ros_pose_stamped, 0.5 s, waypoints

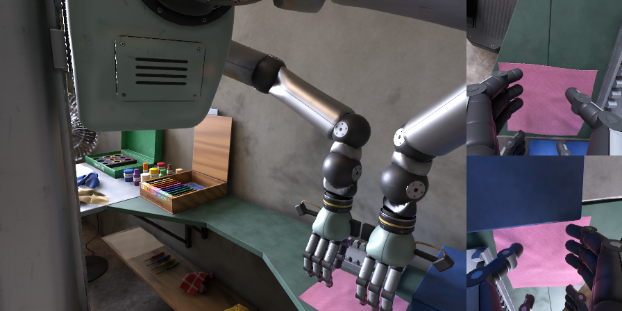R 468 -161 52, -1 0 -100, -96 -29 1, 57, tips 0 -38 145, 23 37 147, 0 37 147, -23 37 146. L 433 -48 51, -2 0 -100, 96 28 -2, 57, tips 0 38 145, 23 -37 147, 0 -37 147, -23 -37 147. Base. Camera -29 -483 454, 43 87 -24, 90 -44 2
right_pose: {position: {x: 0.4682, y: -0.1605, z: 0.0515}, orientation: {x: 0.802, y: -0.597, z: -0.006, w: 0.003}}
right_gripper: {position: 0.0573}
right_thumb: {thumb_x: 0.0000, thumb_y: -0.0383, thumb_z: 0.1451}
right_index: {index_x: 0.0230, index_y: 0.0367, index_z: 0.1467}
right_middle: {middle_x: 0.0000, middle_y: 0.0367, middle_z: 0.1465}
right_ring: {ring_x: -0.0230, ring_y: 0.0369, ring_z: 0.1465}
left_pose: {position: {x: 0.4328, y: -0.0483, z: 0.0510}, orientation: {x: -0.600, y: -0.800, z: 0.007, w: 0.007}}
left_gripper: {position: 0.0574}
left_thumb: {thumb_x: 0.0000, thumb_y: 0.0384, thumb_z: 0.1451}
left_index: {index_x: 0.0230, index_y: -0.0367, index_z: 0.1468}
left_middle: {middle_x: 0.0000, middle_y: -0.0367, middle_z: 0.1466}
left_ring: {ring_x: -0.0230, ring_y: -0.0369, ring_z: 0.1466}
base: {forward: 0.0000, left: 0.0000, turn_left: 0.000}

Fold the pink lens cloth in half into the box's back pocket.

right_pose: {position: {x: 0.4644, y: -0.1639, z: 0.0189}, orientation: {x: 0.802, y: -0.597, z: -0.007, w: 0.007}}
right_gripper: {position: 0.0580}
right_index: {index_x: 0.0230, index_y: 0.0375, index_z: 0.1467}
right_middle: {middle_x: 0.0000, middle_y: 0.0375, middle_z: 0.1465}
right_ring: {ring_x: -0.0230, ring_y: 0.0372, ring_z: 0.1465}
left_pose: {position: {x: 0.4300, y: -0.0516, z: 0.0183}, orientation: {x: -0.603, y: -0.798, z: 0.010, w: 0.009}}
left_gripper: {position: 0.0583}
left_thumb: {thumb_x: 0.0000, thumb_y: 0.0390, thumb_z: 0.1451}
left_index: {index_x: 0.0230, index_y: -0.0371, index_z: 0.1468}
left_middle: {middle_x: 0.0000, middle_y: -0.0371, middle_z: 0.1466}
left_ring: {ring_x: -0.0230, ring_y: -0.0373, ring_z: 0.1467}
